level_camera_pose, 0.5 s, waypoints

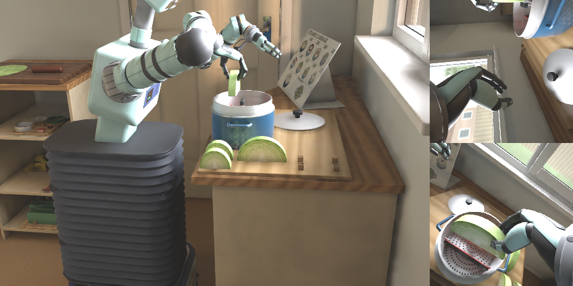R 48 350 1441, 4 96 26, 99 0 -15, 19, tips 12 24 104, 17 56 105, 3 57 105. L 218 344 1711, 76 64 -11, -7 25 96, 20, tips 13 -23 104, 17 -56 106, 3 -56 106. Base. Camera 589, -1 37 93, 100 3 0
R512588610504596526599500485019t500500500i500500500m500500500 L554586678576564489493525596020t500500500i500500500m500500500 B500500500

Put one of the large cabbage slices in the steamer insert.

R512601610505597526599499484005t502521492i499485495m500492497 Lt500501500
